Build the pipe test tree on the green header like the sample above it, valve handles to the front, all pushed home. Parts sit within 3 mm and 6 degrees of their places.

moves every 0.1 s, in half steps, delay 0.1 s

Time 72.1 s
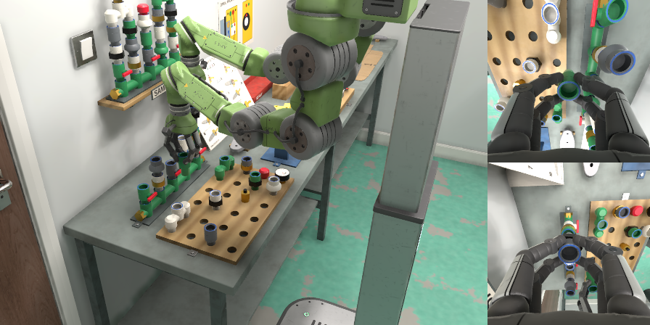C532 R460669611500600500590500456009t519488646i518514646m482515646r482486646e531622584 L453685565501600499410501544014t519514646i518484646m482487646r482512646e506629510

Ri501489496m501485494r501514494 L447478564
Ri501489496m501485494r501515494 L460488547
Ri501489496m501485494r501515494 L476496528
Ri501489496m501485494r501515494 L489502513
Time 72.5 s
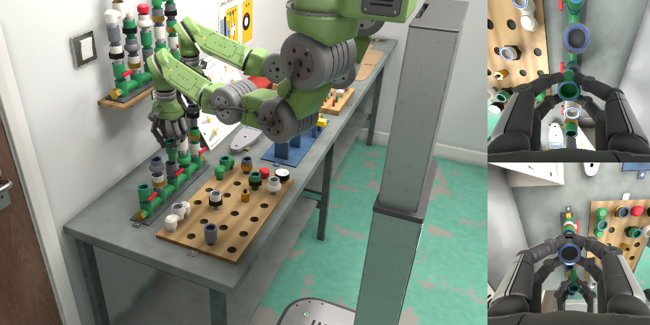C532 R460669611500600500590500456009t519488646i518514646m482515646r482485646e531622584 L444682576501600499410501544014t519515646i518484646m482487646r482512646e497621520

Ri502489496m501485494r501515494 Lt499493497i501511496m501510497r501490496
Ri502489496m502485494r502515494 L500502498t499494498i501509497m501507498r501493498
Ri502489496m502485494r502515494 Li501509497m501507498
Ri502489496m502485494r502515494 Li501509497m501508497r501493497
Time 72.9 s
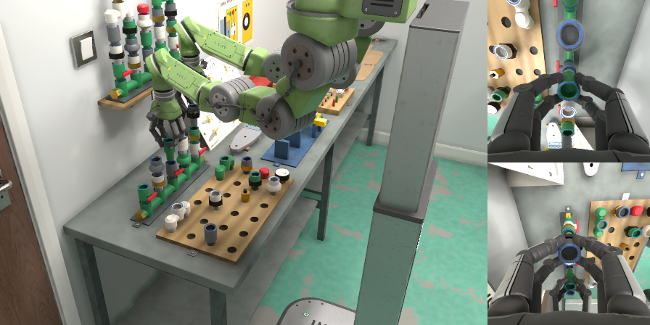C532 R460668611500600500590500456009t519488646i518514646m482515646r482485646e531622584 L443683577500600500410500544015t519515646i518484646m482486646r482513646e497621521

Ri502489496m502485494r502515494 L502498498i501509497m501508497r501492497
R502498498500498500500t499510496i502486494m502481492r502518492 Lt499492497i501511496m501510496r501490496
R502504500500486500500t499515493i502479490m501475488r501524488 L502504498502504500500t499489495i501517493m501515493r501485493
R500512500500476500500i502478490m501474487r501525488 L502514496502506500500t499488495i501517493r501484493
R500524500500482500500t499515493i502479490m502474487r502525488 L502524496i501517493m501515494r501485493
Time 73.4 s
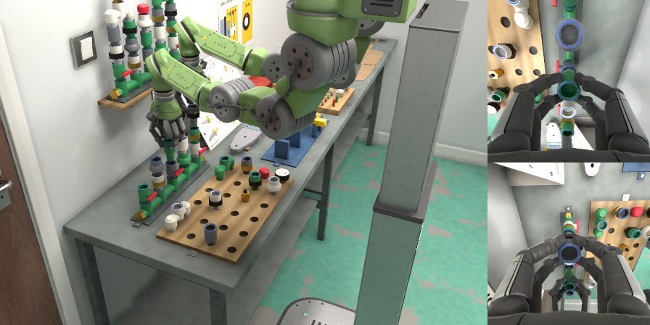C532 R460669611500600500592500462008t519489646i518513645m482515646r482486646e531622584 L443683577500600501411500545014t519514646i518485646m482487646r482512646e497622520

R500528498i502479490m502475488r502525488 L500530498i501517493m501515494r501485494
R502520498i502479490m502475488r502525488 L500534498
Ri502479490m502475488r502524488 L502534498
Ri502479490m502475488r502524488 L502534498500500502500
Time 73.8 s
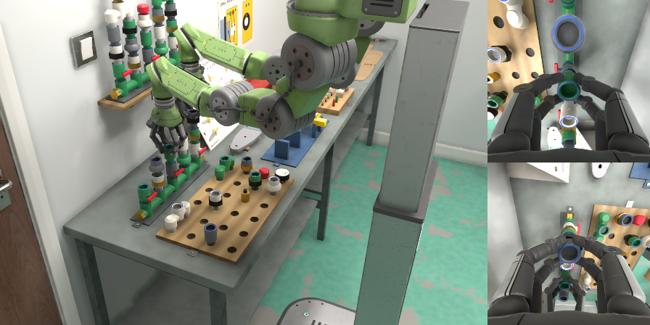C532 R459674611500600499594500467007t519489646i518513645m482515646r482486645e531624584 L443690577500600501411500546013t519514646i518485646m482487646r482512646e497624521

Ri502479490m502475488r502524488 L504546494t499487494i501519491m501517492r501483492
Ri502479490m502475488r502524488 L504548494t500486494i500521491m500521490r500479490
R496504502500500500500i502479490m502475488r502524488 L502540494t500486494i500524490m500523489r500478489
R494518504i502479490m502475488r502524488e500500500 L502520494t499486494e502514498
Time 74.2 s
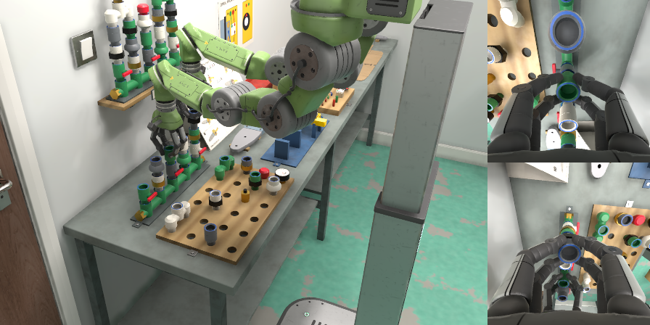C532 R460673611499600500594501467007t519489646i518513645m482514646r482486645e531624584 L443691577498600502411497546013t519513645i518484644m482488645r482510644e496624521

R496530502i502479490m502475488r502524488e504506500 L502500494
R498536500i502479490m502476488r502524488e502514500 L502496494e502502496
R504544498t499515492i500478489e502512498 L502496494e500500498
R506546500 L500496496e500502500
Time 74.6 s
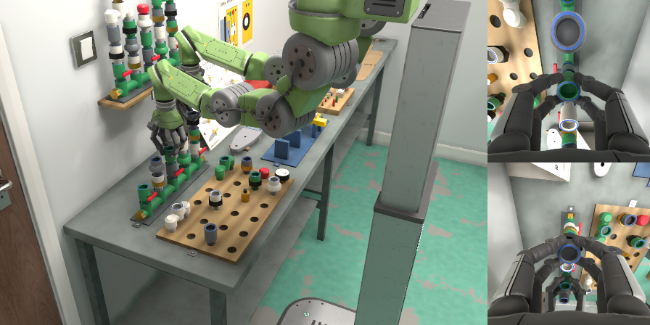C532 R459676611499600500594501467007t519490645i518513645m482515645r482487645e531624584 L443690577499600501411499546013t520514645i518485645m482489645r482510645e497625521

R506540500 Li500522491m500519491
R504522502e504518500 Le500498498
R504504500
R504496500 L498494498
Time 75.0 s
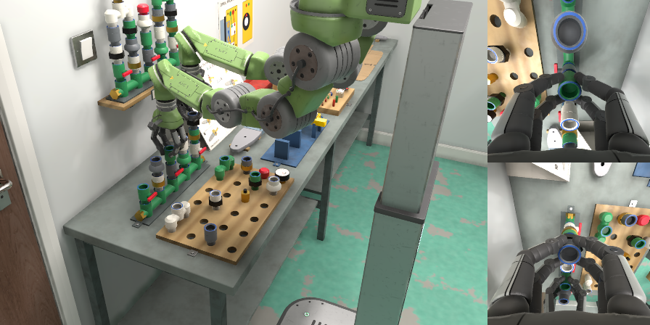C532 R459676611500600499594500467006t520491645i518513644m482515645r482487645e530624584 L443690577499600501411499546013t520515646i518485645m482490645r482510646e497625521

R504492500 L500492496
Lt499484493i500523489m500520490r500478488
R504492500
hold
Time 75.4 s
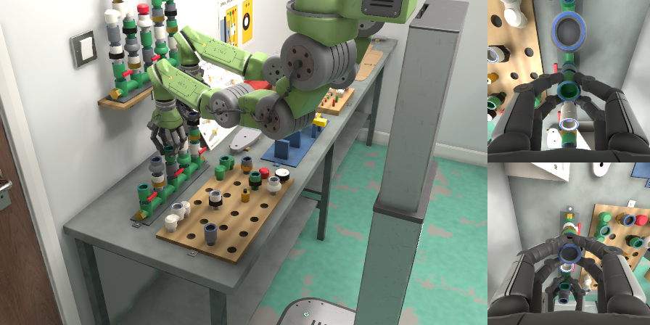C532 R459676611500600499594500467006t520491645i518513645m482515645r482487645e531624584 L443690577500600500411500546013t520514646i518485646m482490645r482510646e497625520

hold
R502496500t499511495i500481491m500478491r500520491 L500496496t499492496i500512495m500510495r500488494
R502498500t499501498i500492496m500490496r500508496 L500498496t499500500i500501500m500501500r500499500
Rt499490501i500506500m500504500r500494500 Lt500501500i500499500m500499500r500501500
Rt499486501i500511501m500509501r500490501 Lt500501500i500499500m500499500r500502500
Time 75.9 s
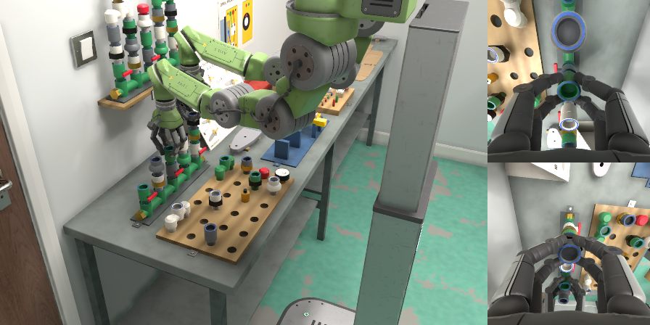C532 R459676611500600499594500467008t520489645i518513645m482515645r482486645e531624584 L443690577500600501411499546016t520515646i518484646m482488646r482511646e497625521

Rt499486502i500512502m500511501r500490501 Lt500502500i500498500m500498500r500502500
R502494500t499493501i500510502m500509501r500491501 L498494496t500502500i500498500m500498500r500503500
R502484498t500498501i500503501m500504501r500496501 L500482494t499508500i500492500m500489500r500512500
R502468496t500501500m500500501r500500501 L502468494t499508500i500491500m500487500r500514500
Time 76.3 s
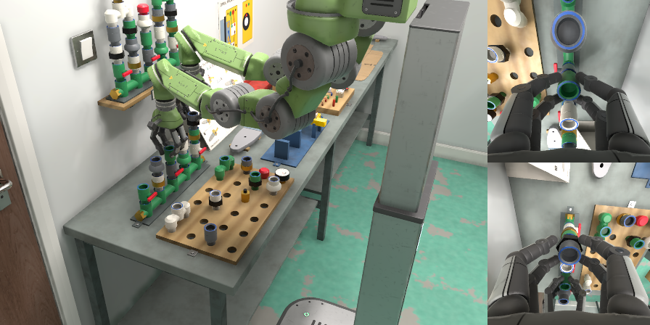C532 R459675612500600500594500467034t518475647i518525647m482525646r482475646e531623584 L443690577500600500411500546021t520518646i518481646m482485646r482514646e497625520

R509446493m500498500r500501500 L507446492t499505500i500495500m500489500r500514500
R517434487500502500500i500499500 L515436487i500499500m500496500r500505500
R544458471500504500500 L538460471i500502500r500499500
R570498455 L562502455m500502500
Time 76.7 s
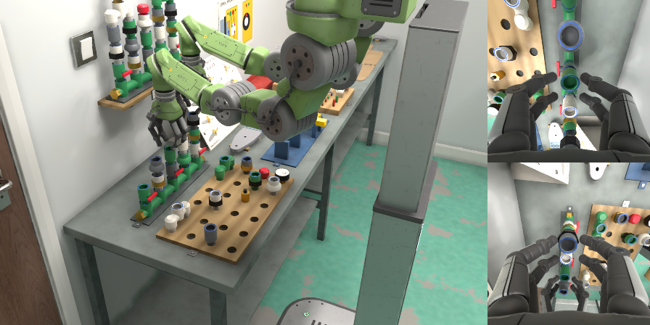C532 R461665610499600500594501466032t518476647i518524647m482524647r482476646e534620583 L445679575499600501411499546034t519525646i518475646m482474646r482527646e500623518

R582530446500504498500 L574534445498498498500
R582544446e540524481 L572548445t500499501r500499501e554556448
R580552448500504498500e577548468 L570558447e528534472
R580556450 L566560447
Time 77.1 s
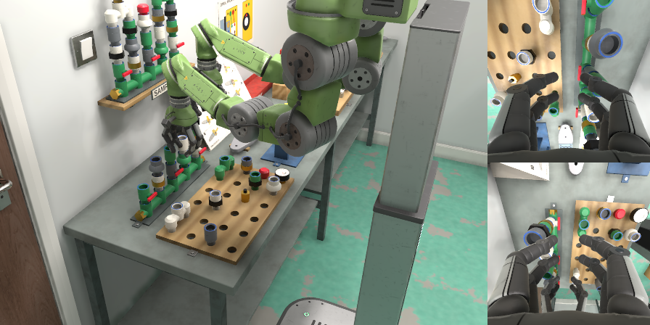C532 R477670600500600500593500464032t518476647i518524647m482524647r482476646e550629575 L459686565499600501411499545032t519524647i518476646m482476646r482524646e512633506

R580556450500504500500 L568556447500498500500
R580554448 L570556447
R580552448498504498500 L564552453
R580554448 L557552456
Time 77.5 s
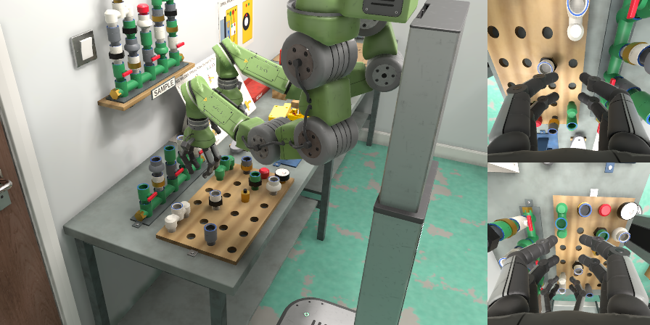C532 R493682589499600500592501461032t518476647i518524647m482524647r482476646e568638568 L473698554500600500411500545031t519524647i518476646m482476646r482524647e524640494

R578554450500504498500 L540542469
R578554450 L526530480500498500500
R578552450 L511516493
R578552450498502500500 L506510496
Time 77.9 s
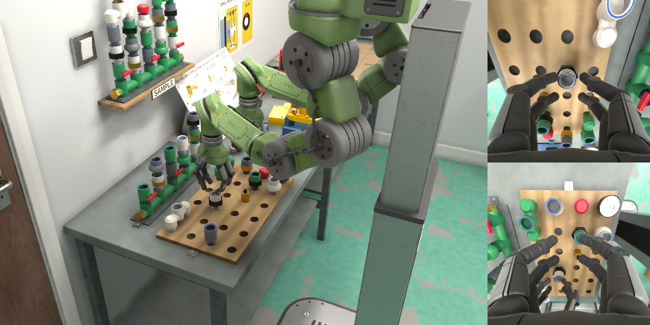C532 R509693579500600500591500459032t518476647i518524647m482524647r482476646e586644564 L480706548500600500410500544031t519524647i518476646m482476646r482524647e529643489

R574550453498504500500 L502502500
R565546459500504500500
R548536470500504498500
R530528480
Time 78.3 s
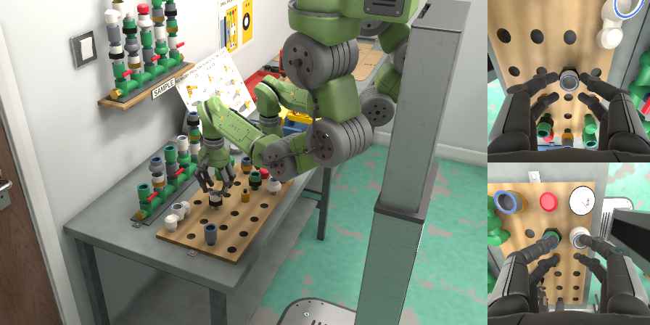C532 R523703570500600501590501457032t518476647i518524647m482524647r482476646e601646563 L480706549500600500410500544031t519524647i518476646m482476646r482524647e529643489

R513516491498502500500
R504508496
hold
hold
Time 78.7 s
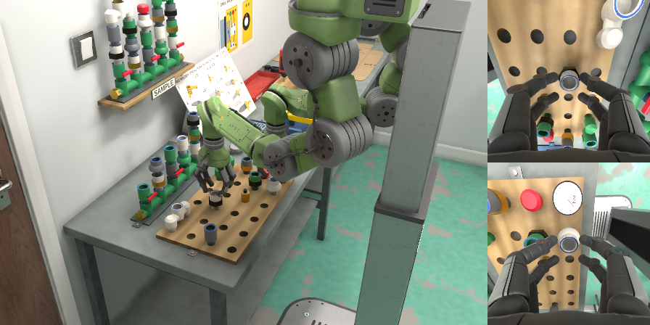C532 R526706568500600500590500456032t518476647i518524647m482524647r482476646e603646563 L480706549500600500410500544031t519524647i518476646m482476646r482524647e529643489

hold
hold
hold
R500500498
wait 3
R502514498t500505500i500495500m500495500r500504500 L500516498t500494500i500504501m500504501r500494500
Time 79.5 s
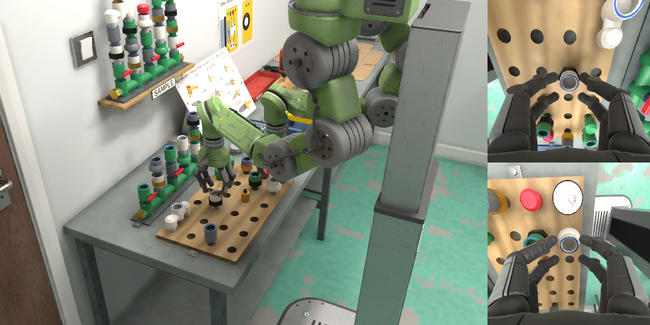C532 R526706568500600500590500456032t518476647i518524647m482524647r482476646e603646563 L480706549500600500410500544031t519524647i518476646m482476646r482524647e529643489

R502530498 L500534500
R502532498t500505500i500495500m500495500r500504500 L500536500t500494499i500505500m500505500r500494499
R502522500t500505500i500495500m500495500r500504500 L500524500t500494500i500506500m500506500r500494500
R502512500t500505500i500495500m500495500r500504500 L502510500t500495500i500506500m500506500r500495500
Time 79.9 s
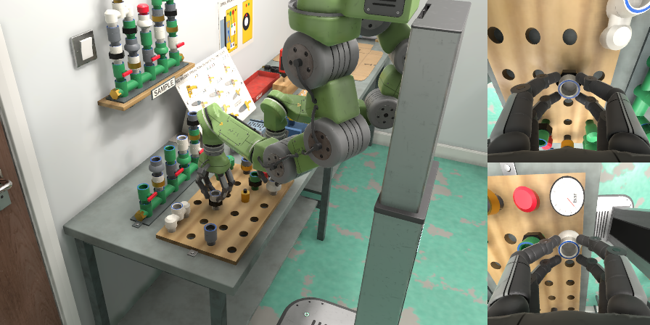C532 R526712568500600500590500456020t518482646i518518647m482518647r482480646e603648563 L480713549500600500410500544019t519516647i518481647m482481647r482517647e529645489

Rt500505500i500495500m500495500r500504500 Lt500495500i500505500m500506500r500495500
Rt500500501i500495500m500499500r500504500 L502500498t500498499i500504499m500504499r500497499
Rt500499500i500499500r500505500 Lt500494497i500509496m500509496r500491496
Rt500504498i500495498m500495498r500504499 Lt500490495i500515493m500515493r500485493
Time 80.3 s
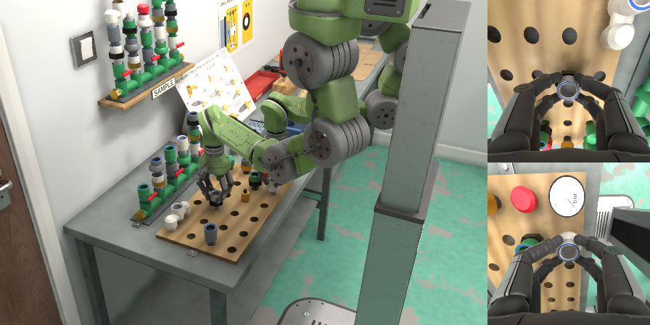C532 R526712568500600500590500456016t518484647i518515647m482517647r482483647e603648563 L480713549500600500410500544016t519515647i518483647m482483647r482516647e529645489

Rt500509497i500490496m500489496r500509497 Lt499489495i500516493m500516493r500485493
Rt500509497i500489496m500487496r500509496 Lr500486494
Ri500489496r500509496 Li500513495m500513495r500487495
Rm500489496r500509496
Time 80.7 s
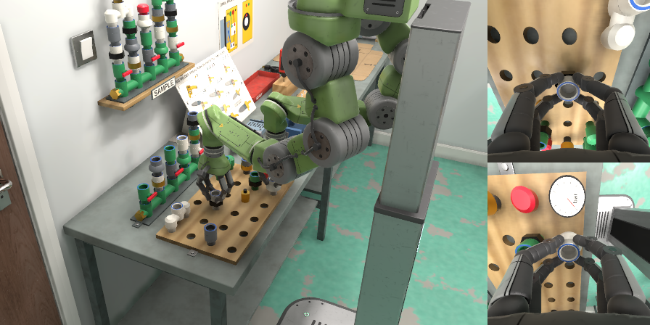C532 R526712568500600500590500456012t519486646i518514647m482515647r482484646e603648563 L480713549500600500410500544012t519513646i518485646m482485646r482514646e529645489

R502496498 L502496498
R502486498 L500484498
R500470498 L498470498
R498446500 L488450497
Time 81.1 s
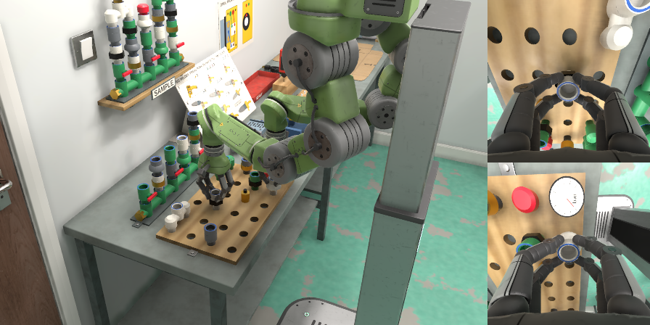C532 R526709568500600499590500456011t519486646i518514647m482514646r482484646e603647563 L480710549500600500410500544012t519513646i518485646m482485646r482514646e529644489

R494428500 L474436496
R472418502m500489496r500511496 L450432494
R446420504t499508496i500488495m500488495r500512495 L427438490
R419434508t499509496i500487494m500486494r500514495 L411448489
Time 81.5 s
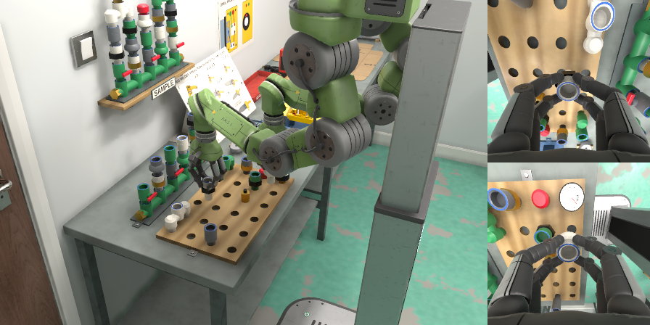C532 R520694569500600500590500456011t519486646i518514646m482514646r482484646e596644564 L470698547500600500410499544012t519513646i518485646m482485646r482514646e524640492

R403450509t500510496i500486494m500485494 L405454489
R397458510i500487495 L405458489
R397460510r500514494 L405458489
R399462508 L407458489
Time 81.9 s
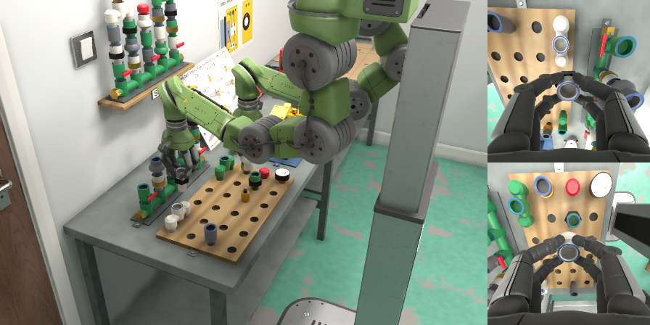C532 R500685571501600499590499456009t519487646i518513646m482514646r482484646e574640565 L450689546500600500410500544012t519513646i518485646m482485646r482514646e511634498

R401460509 L409458489
R401460509 L413462489
R399460510 L421470490
R399462510 L442486492
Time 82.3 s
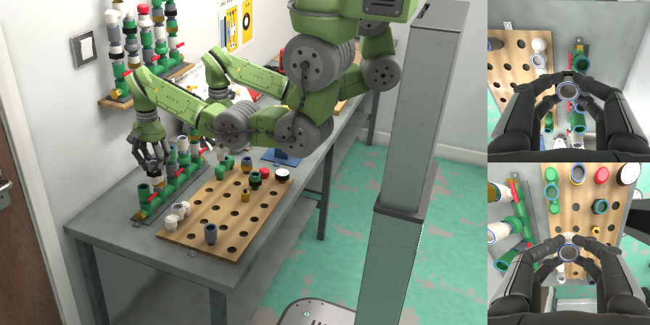C532 R478677573501600499590499456009t519488646i518513646m482514646r482484646e552634567 L432682544500600500410500544012t519513646i518485646m482485646r482514646e497627503

R399460510 L464498495
R401460511 L486504497
R403460511 L498502500
R409466509e411446507
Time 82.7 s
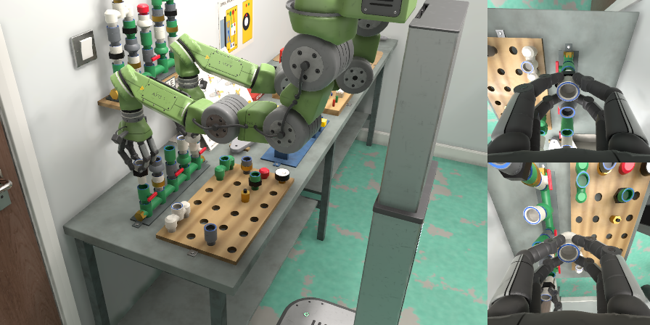C532 R457669576501600499590499456008t520488645i518512646m482514646r482484646e532624569 L426682543500600500410500544012t519513646i518485646m482485646r482514646e493626503

R419476508 L504500498
R441490506
R464504503 Le492514503
R486508501 Le492514505
